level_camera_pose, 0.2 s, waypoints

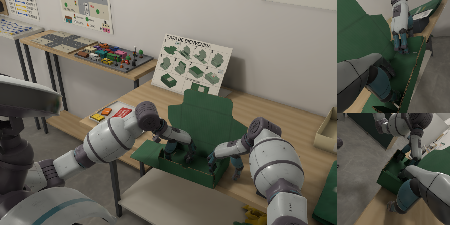R 204 872 979, 4 100 5, -87 1 49, 56, tips 21 24 153, 30 101 154, 6 101 154. L 34 875 1063, 1 100 0, -94 1 -34, 51, tips 19 -20 154, 30 -91 155, 6 -92 154. Base. Camera 898, -1 52 85, 100 1 0
R551718495504600505413501549056t500500500i500500500m500500500 L509719516501600500406501466051t500500500i500500500m500500500 B500500500

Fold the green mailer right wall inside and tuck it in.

R555718493504600505413501550042i499483498m499494499 L508723516501600500406501466056t498505500i500501500m500501501
